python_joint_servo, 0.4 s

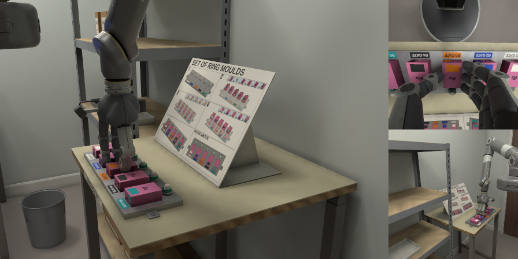R joints 39 63 30 142 -137 37 12, 324 2 47, 0 4 -100, 4 100 4, 40, tips 0 -34 175, 30 28 178, 0 29 178, -30 30 178. Torso joints 981. Base. Camera 95 -827 376, 45 85 -28, 89 -46 0
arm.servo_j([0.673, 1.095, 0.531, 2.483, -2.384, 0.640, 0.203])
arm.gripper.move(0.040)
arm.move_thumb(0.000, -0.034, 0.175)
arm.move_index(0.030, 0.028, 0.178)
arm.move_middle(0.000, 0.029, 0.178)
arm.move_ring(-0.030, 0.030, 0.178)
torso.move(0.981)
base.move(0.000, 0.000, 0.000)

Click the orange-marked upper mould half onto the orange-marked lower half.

arm.servo_j([0.673, 1.125, 0.520, 2.468, -2.411, 0.652, 0.208])
arm.gripper.move(0.024)
arm.move_thumb(0.000, -0.009, 0.167)
arm.move_index(0.030, 0.013, 0.173)
arm.move_middle(0.000, 0.014, 0.174)
arm.move_ring(-0.030, 0.016, 0.174)
